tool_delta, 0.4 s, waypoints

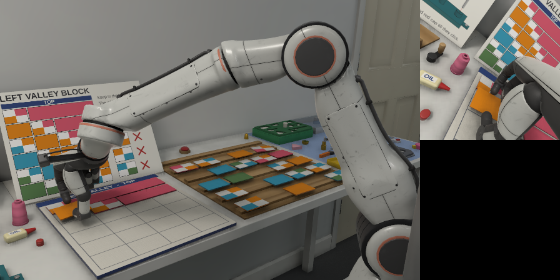R -316 456 888, -6 99 10, -61 -11 79, 27, tips 23 32 155, 24 97 157, 9 63 92, -15 60 81, -31 59 75. Base. Camera 479, 1 30 96, 100 -2 0

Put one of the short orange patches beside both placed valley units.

R500499509500500500485t501505498i501495499m500500500r500500500l501500501
